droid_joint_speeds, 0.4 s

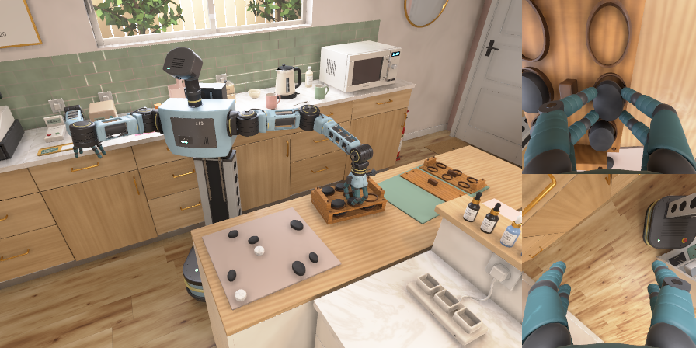R joints 98 26 84 116 83 89 -52, 78 -592 181, 0 0 -100, 0 100 0, 112, tips 19 -66 131, 19 66 131, -19 66 131, -19 -66 131. L joints 90 116 -101 76 -87 79 -11, 188 707 88, 0 0 -100, 87 49 0, 30, tips 18 23 130, 19 -23 130, -19 -22 130, -19 22 130. Torso joints 682. Base. Camera 1302 514 916, -83 -16 -54, -16 99 -4

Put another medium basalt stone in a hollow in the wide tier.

[0.00, 0.00, 0.01, 0.00, 0.01, -0.01, 0.00, 0.00, 0.000, 0.000, 0.000, 0.000, 0.000, 0.000, 0.000, 0.000, 0.000, 0.000, 0.000, 0.000, 0.12, -0.02, -0.06, -0.06, -0.05, 0.03, -0.13, 0.87, 0.000, 0.000, 0.000, 0.000, 0.000, 0.000, 0.000, 0.000, 0.000, 0.000, 0.000, 0.000, 0.004, 0.000, 0.000, 0.000]
